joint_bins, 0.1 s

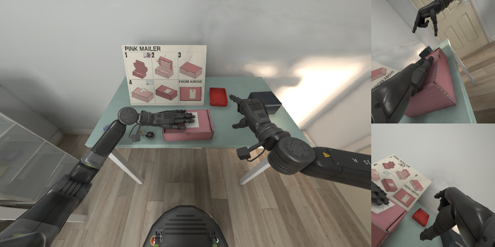R joints 80 72 -89 144 -14 -59 94, 481 -180 939, 72 18 -67, 66 15 74, 70, tips 15 -12 123, 15 103 125, 6 44 74, -10 40 66, -22 39 60. L joints 42 29 -31 98 85 -64 -46, 500 45 792, 10 -42 -90, -20 88 -43, 29, tips 56 -104 74, 27 -144 96, -1 -152 104, -18 -144 99, -40 -124 84. Torso joints 192. Base. Head 0 42. Camera 149 -1 1270, 64 0 -77, 0 -100 0

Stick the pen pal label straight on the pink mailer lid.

128 129 128 128 128 128 128 188 128 128 128 128 128 128 128 128 128 128 128 128 128 128 128 128 128 128 129 128 128 129 71 128 128 128 128 128 128 129 128 128 129 128 127 128 128 128 128 128 128 128 128 128
